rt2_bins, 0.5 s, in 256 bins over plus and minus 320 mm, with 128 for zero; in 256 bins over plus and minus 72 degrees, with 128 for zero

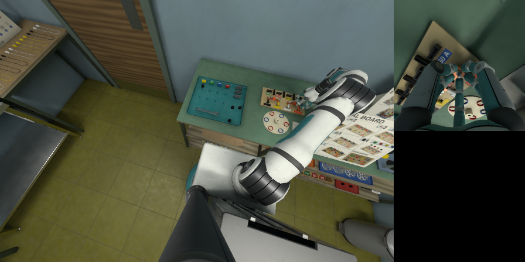R 677 -343 45, 0 0 -100, -97 24 0, 21, tips 0 -19 147, 18 -6 147, 11 15 147, -10 14 146, -18 -6 146. Base. Camera -3 200 818, 35 10 -93, 28 -96 0

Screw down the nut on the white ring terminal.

0 128 129 136 128 128 141 222 128 128 128 128 128 128 128 128 128 128 128 128 128 128 128 128 128 128
